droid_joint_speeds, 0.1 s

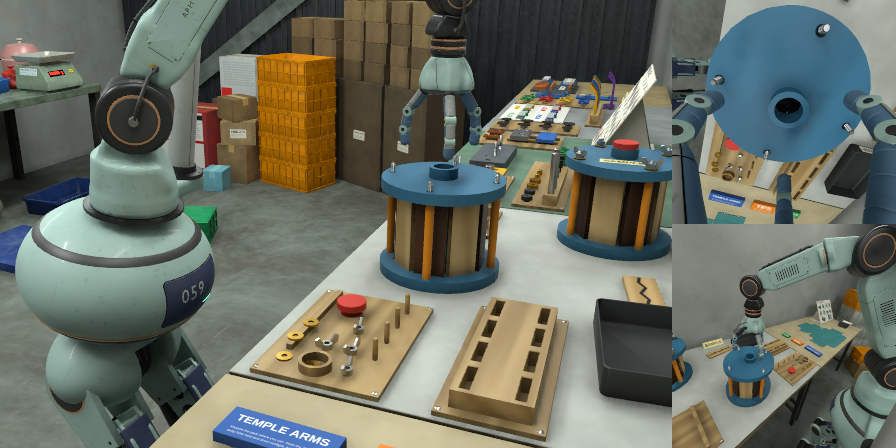R joints -34 20 92 -5 61 44, 417 273 247, 0 -1 -100, 99 -14 0, 127, tips 0 -71 147, 62 36 147, -62 36 147. Torso joints 271. Base. Camera 698 -905 516, -36 87 -33, 92 38 0

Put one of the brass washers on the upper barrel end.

[0.27, -0.33, 0.60, 0.02, -0.28, -0.64, 0.21, 0.000, 0.019, -0.002, -0.043, -0.024, -0.001, 0.041, -0.024, -0.001, 0.000, 0.000, 0.000, 0.00]
